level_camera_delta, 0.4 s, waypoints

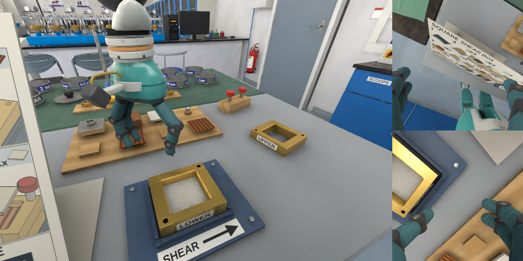R -87 189 252, 0 100 0, -92 1 39, 68, tips 0 -43 146, 12 42 147, -12 42 146. L -427 -167 39, 0 100 0, 69 0 72, 126, tips 0 75 145, 12 -74 147, -12 -74 147. Base. Head -46 33. Camera 258, 0 54 84, 100 0 0

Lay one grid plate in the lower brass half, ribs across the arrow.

R450501559500432500501t500500500i500500500m500500500 L500500500 B500500500
